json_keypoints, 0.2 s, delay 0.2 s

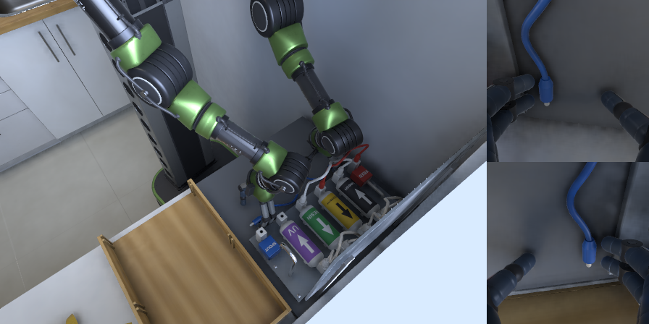R 484 -117 19, 2 -31 -95, 99 -12 6, 69, tips 0 -43 144, 12 43 145, -12 43 146. L 519 179 18, 9 30 -95, -99 11 -6, 70, tips 0 44 144, 12 -43 145, -12 -43 145. Base. Camera 744 -357 808, -42 36 -83, 69 72 -4
{"right": {"points": [481.3, -80.0, 133.0, 440.1, -111.7, 16.0, 528.4, -122.2, 21.7], "thumb": [0.0, -43.4, 144.3], "index": [11.5, 42.7, 145.5], "middle": [-11.5, 42.9, 145.5]}, "left": {"points": [508.3, 143.4, 132.4, 474.4, 184.2, 15.8, 563.6, 174.0, 21.0], "thumb": [0.0, 44.3, 144.0], "index": [11.5, -42.5, 145.1], "middle": [-11.5, -42.9, 145.1]}, "base": [0.0, 0.0, 0.000]}

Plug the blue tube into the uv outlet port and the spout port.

{"right": {"points": [449.4, -76.1, 130.9, 407.3, -107.8, 14.0, 496.7, -118.4, 19.5], "thumb": [0.0, -44.9, 144.1], "index": [11.5, 43.4, 145.5], "middle": [-11.5, 43.2, 145.5]}, "left": {"points": [476.3, 146.6, 131.3, 441.6, 187.6, 14.7, 531.7, 177.2, 19.7], "thumb": [0.0, 44.9, 144.3], "index": [11.5, -44.1, 144.7], "middle": [-11.5, -43.2, 145.2]}, "base": [0.2, 0.1, 0.000]}
